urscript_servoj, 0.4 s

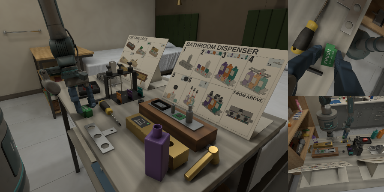R joints -34 51 120 -37 22 -23, 399 185 32, 1 -27 -96, -100 -6 1, 41. Torso joints 262. Camera 195 -447 357, 60 69 -40, 75 -66 -2
servoj([-0.6012, 0.8835, 2.0867, -0.6397, 0.3876, -0.4095])
rq_move(139)
set_torso([0.262])

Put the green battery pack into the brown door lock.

servoj([-0.6002, 0.8879, 2.0863, -0.6642, 0.3797, -0.3853])
rq_move(253)
